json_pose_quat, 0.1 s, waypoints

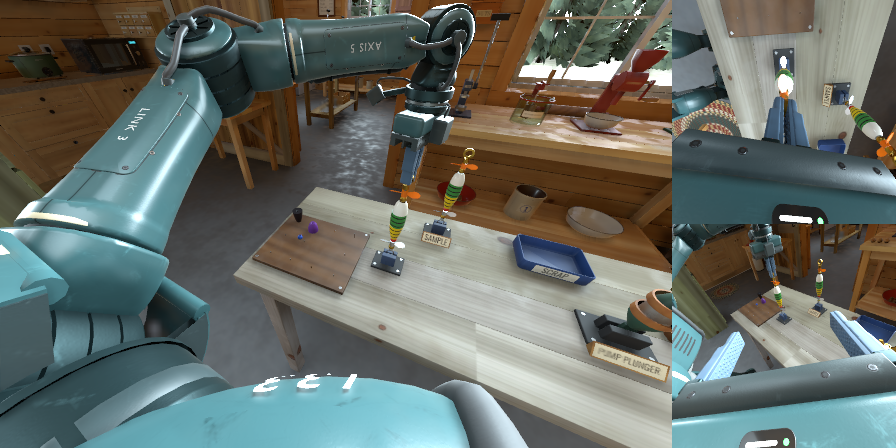R 288 -308 363, 54 79 -28, 83 -56 3, 110. L 512 97 255, 0 0 -100, 98 -22 0, 4. Base. Head 28 41. Camera 104 39 474, 66 35 -66, 47 -88 0
{"right": {"position": [0.288, -0.308, 0.363], "rotation": [0.269, -0.702, -0.384, -0.535], "gripper": 0.110}, "left": {"position": [0.512, 0.097, 0.255], "rotation": [0.001, -0.781, -0.624, 0.001], "gripper": 0.004}, "base": [0.000, 0.000, 0.000], "head": [0.488, 0.722]}

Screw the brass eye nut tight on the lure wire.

{"left": {"position": [0.512, 0.098, 0.254], "rotation": [0.001, -0.904, -0.427, 0.001], "gripper": 0.000}, "head": [0.486, 0.721]}
